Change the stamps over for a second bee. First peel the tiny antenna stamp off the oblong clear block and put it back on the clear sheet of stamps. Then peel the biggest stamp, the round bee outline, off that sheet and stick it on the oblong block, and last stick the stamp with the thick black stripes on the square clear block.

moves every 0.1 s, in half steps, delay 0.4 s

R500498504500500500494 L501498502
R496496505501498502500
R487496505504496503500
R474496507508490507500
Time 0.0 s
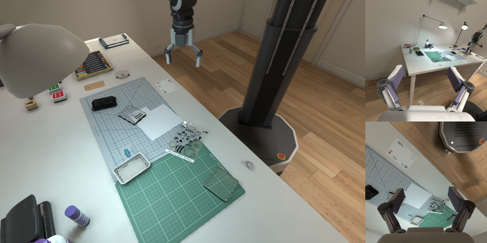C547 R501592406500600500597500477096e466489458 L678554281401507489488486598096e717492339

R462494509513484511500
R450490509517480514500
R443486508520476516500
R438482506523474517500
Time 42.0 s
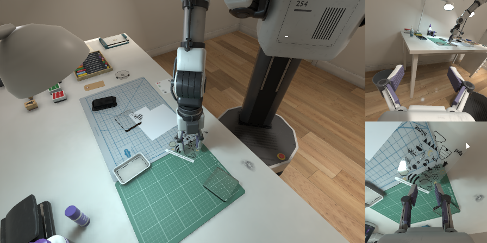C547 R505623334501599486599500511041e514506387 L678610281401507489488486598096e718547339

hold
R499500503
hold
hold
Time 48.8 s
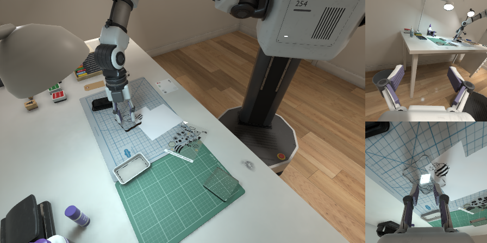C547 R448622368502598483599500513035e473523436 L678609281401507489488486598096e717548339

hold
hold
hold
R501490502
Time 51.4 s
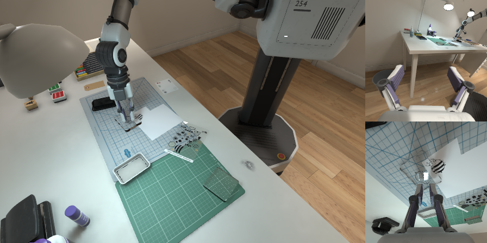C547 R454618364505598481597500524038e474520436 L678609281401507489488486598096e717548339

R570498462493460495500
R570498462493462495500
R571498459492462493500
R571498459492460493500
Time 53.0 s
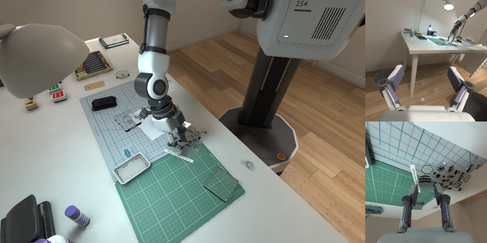C547 R498624337533593484546499589039e497514396 L678610281401507489488486598096e718547339

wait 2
R498500501
R496500502
hold
R499498503
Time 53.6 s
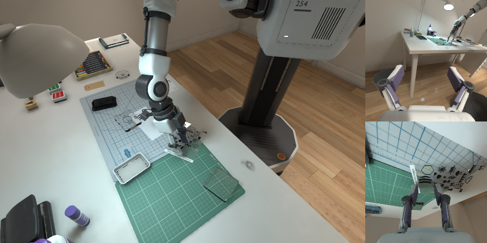C547 R498624337533593483545500589039e497514396 L678610281401507489488486598096e718547339

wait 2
R500502500
R498504501
R498506501
R499506503
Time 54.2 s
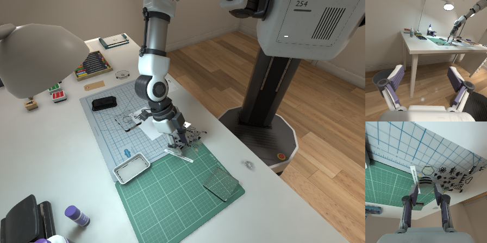C547 R497624337533593483545500589039e497514396 L678610281401507489488486598096e717547339

R501508502
R501506502
R501504502
hold
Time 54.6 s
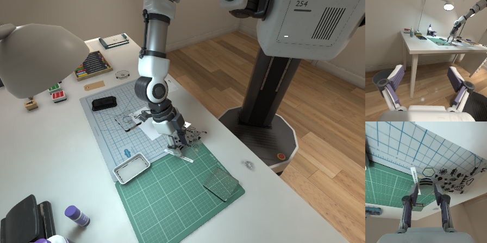C547 R497626337533593483546500589039e497515395 L678610281401507489488486598096e718547339

hold
R501500502
R501500502500500500490
hold
R499500503500500500489
R499500503
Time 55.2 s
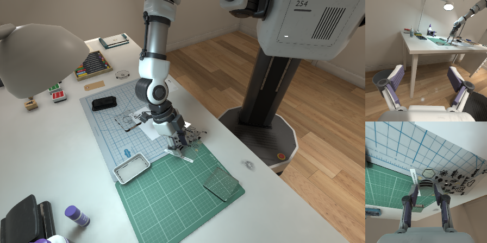C547 R497627337533593483545500589039e497516395 L678610281401507489488486598096e717547339

hold
R501500502494500501495
R502498504487500505500
R501496506482500510500
R501496506481500510500
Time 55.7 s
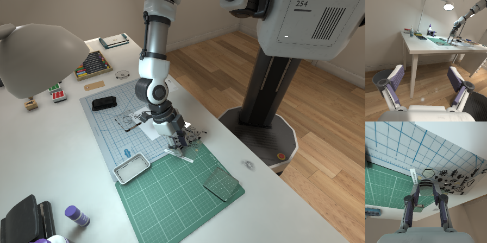C547 R497626337533593483545500589032e497516395 L678610281401507489488486598096e717547339

R501496506479500511500
R503494505476500511500
R502492508476500511500
R501492506480500509500
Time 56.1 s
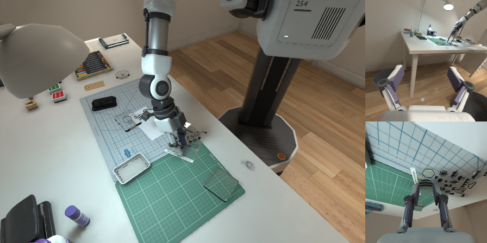C547 R498626337528592473545512589032e495513399 L678610281401507489488486598096e717547339

R499490503496500502500
R498486496512500493500
R503476489526504486500
R513468482532510483500
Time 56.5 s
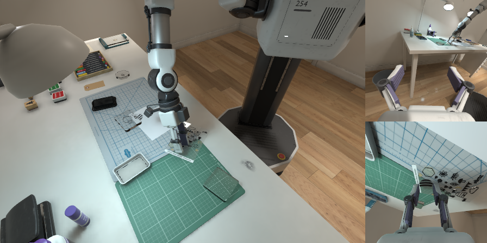C547 R498625338522589459544529585032e491511405 L678610281401507489488486598096e717548339

R525462471530518484500
R536466458523524488500
R547476447513530491500
R552490445504536495500
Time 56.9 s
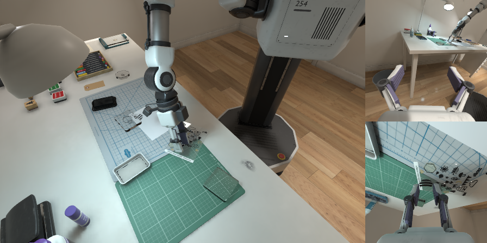C547 R499621336528592471548513587032e496510401 L678610281401507489488486598096e717547339

R555496443499540498500
R555498443497540499500
R556498440497538499500
R554502441497538499500
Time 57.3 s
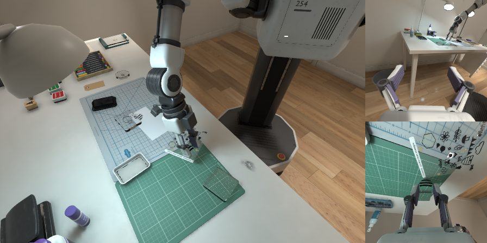C547 R507616326528593477565499576032e508508390 L678610281401507489488486598096e718547339

R548508449498534501500
R541514458497528499500
R529518469497522499500
R520520478497516499500
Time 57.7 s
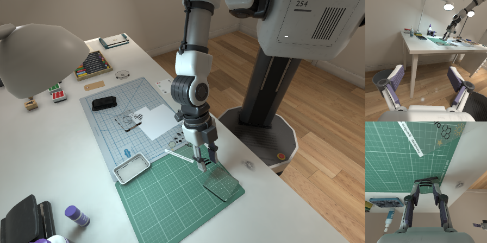C547 R519616313521593470583499556032e522507381 L678610281401507489488486598096e718547339

R509516488
R504510495498504501500
R500504500
hold
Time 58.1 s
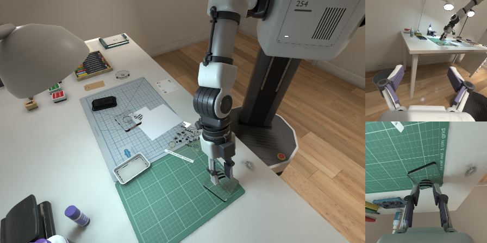C547 R526620305515593466591500541032e530510376 L678610281401507489488486598096e718547339

hold
hold
R499502503
R498504501
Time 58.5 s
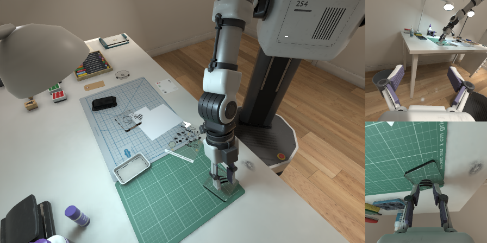C547 R526621305515593465592500540032e532511374 L678610281401507489488486598096e718547339

R498508501
R499508503
R499506503
R499504503500500500510
R499502503500500500506
hold
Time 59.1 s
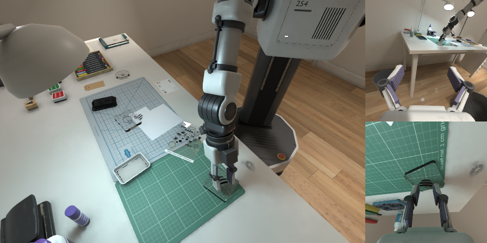C547 R526623305515593465592500540032e531512374 L678610281401507489488486598096e718547339

hold
hold
R499492503
R499486503500500500476
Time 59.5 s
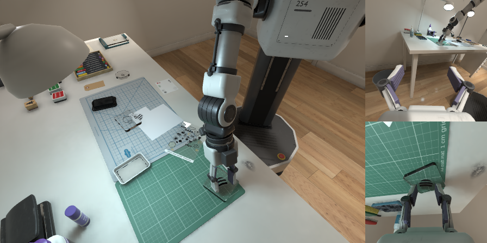C547 R526624305514593465592500540039e531513374 L678610281401507489488486598096e718547339

R499488503
hold
hold
hold
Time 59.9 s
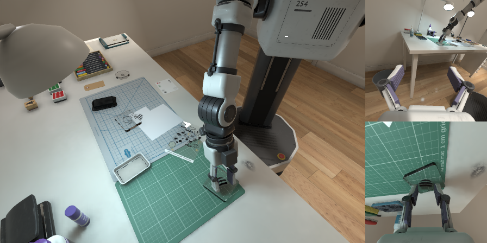C547 R526623305514593465592501540035e532512374 L678610281401507489488486598096e718547339

R499504503
R499508503
hold
hold
R499496503
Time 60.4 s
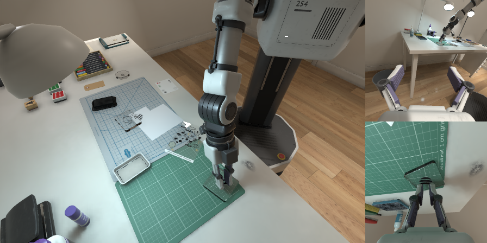C547 R526622305514593466592501540014e532512374 L678610281401507489488486598096e718547339

R499486503
R500462509
R502444517499500498540
R506450528499500498540
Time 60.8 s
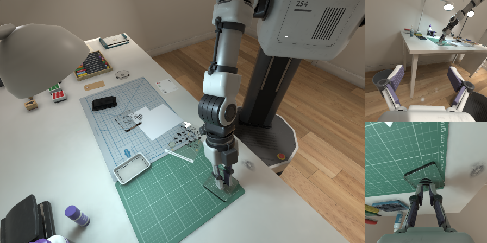C547 R526623305514593466592500540014e532512374 L678610281401507489488486598096e718547339

R510472535500500500540
R512490543500500500540
R514492547502500499540
R512480548502500499528
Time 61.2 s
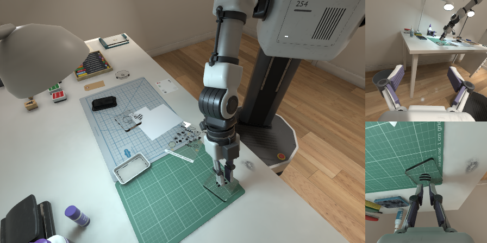C547 R527614308515593465592500540032e532505378 L678610281401507489488486598096e718547339

R510468544500500500500
R507468535
R504478525
R501488515
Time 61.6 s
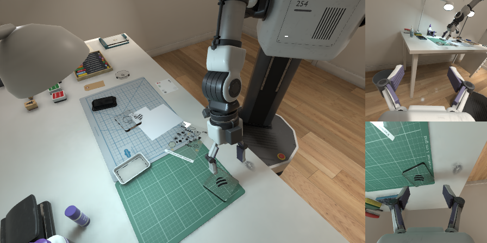C547 R530612315515593466592500540094e532498382 L678610281401507489488486598096e718547339

R500494509
R500496504
hold
hold
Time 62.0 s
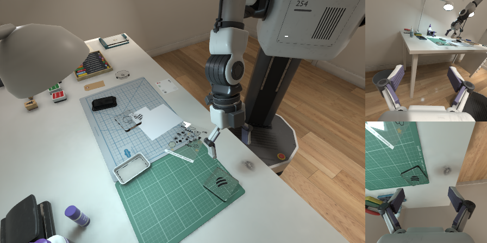C547 R531607321515593465592500540096e532493387 L678610281401507489488486598096e717547339

hold
hold
hold
hold
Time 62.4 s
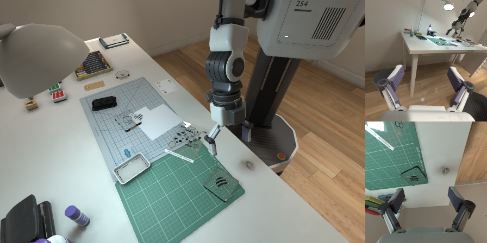C547 R531606322515593465592500540096e532492387 L678610281401507489488486598096e717547339

hold
hold
hold
hold
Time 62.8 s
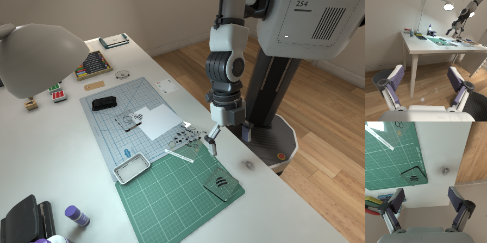C547 R531606322515593465592500540096e532493387 L678610281401507489488486598096e717547339

hold
hold
hold
hold
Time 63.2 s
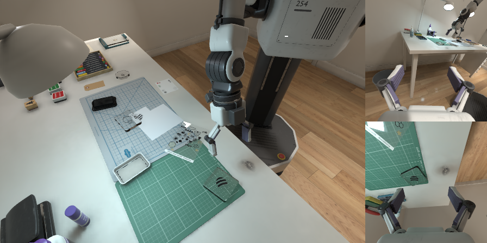C547 R531606322515593465592500540096e532493387 L678610281401507489488486598096e718547339

done
